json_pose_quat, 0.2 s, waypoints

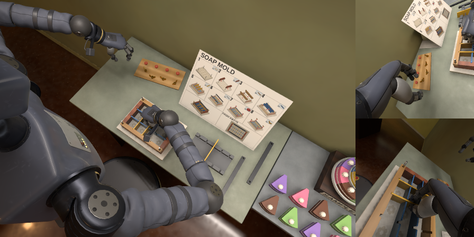R 363 30 59, -1 1 -100, -11 99 1, 0, tips 15 36 124, 24 50 125, 7 52 125, -11 43 56, -22 42 51. L 440 300 202, 0 0 -100, -87 50 0, 37, tips 15 -21 125, 23 -72 126, 6 -73 125, -10 -40 66, -21 -39 60. Base. Camera 200 -334 1054, 25 28 -93, 75 -66 1
{"right": {"position": [0.363, 0.030, 0.059], "rotation": [0.005, 0.056, -0.998, -0.007], "gripper": 0.000, "thumb": [0.015, 0.036, 0.124], "index": [0.024, 0.050, 0.125], "middle": [0.007, 0.052, 0.125], "ring": [-0.011, 0.043, 0.056], "little": [-0.022, 0.042, 0.051]}, "left": {"position": [0.440, 0.300, 0.202], "rotation": [0.002, -0.499, 0.866, -0.001], "gripper": 0.037, "thumb": [0.015, -0.021, 0.125], "index": [0.023, -0.072, 0.126], "middle": [0.006, -0.073, 0.125], "ring": [-0.010, -0.040, 0.066], "little": [-0.021, -0.039, 0.060]}, "base": [0.000, 0.000, 0.000]}

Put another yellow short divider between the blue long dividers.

{"right": {"position": [0.363, 0.030, 0.058], "rotation": [0.006, 0.055, -0.998, -0.006], "thumb": [0.015, 0.035, 0.124], "index": [0.024, 0.051, 0.125], "middle": [0.007, 0.051, 0.125], "ring": [-0.011, 0.043, 0.055], "little": [-0.021, 0.041, 0.052]}, "left": {"position": [0.441, 0.300, 0.202], "gripper": 0.036, "little": [-0.022, -0.039, 0.059]}}
